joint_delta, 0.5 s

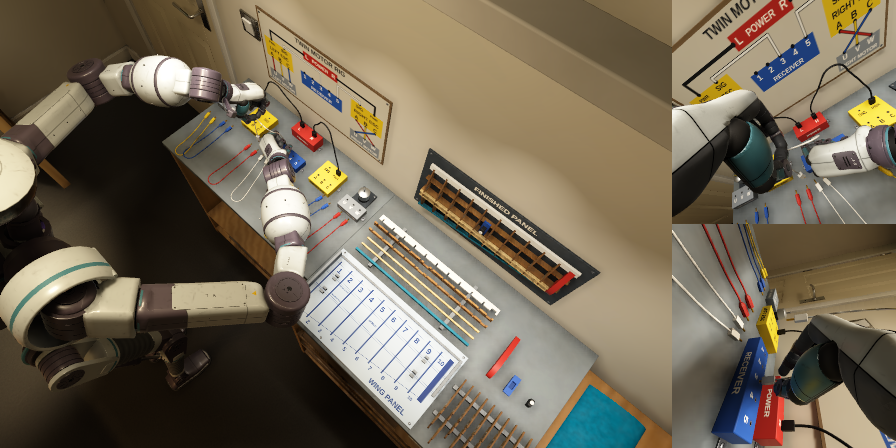R joints 91 40 -86 94 55 -14 -34, 842 -3 62, 73 16 -66, -1 97 23, 0, tips 22 43 153, 24 73 155, 9 54 93. L joints 97 32 -66 106 46 -92 63, 775 38 237, 0 0 -100, -100 -1 0, 0, tips 24 -50 134, 28 -65 135, 9 -56 79. Torso joints 468. Base. Camera 286 -821 1421, 30 31 -90, 70 -71 -1

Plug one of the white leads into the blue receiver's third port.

R500501498500501502499501t500510500i502489499m500500500 Lt502486492i503513492m500500500 B500500500
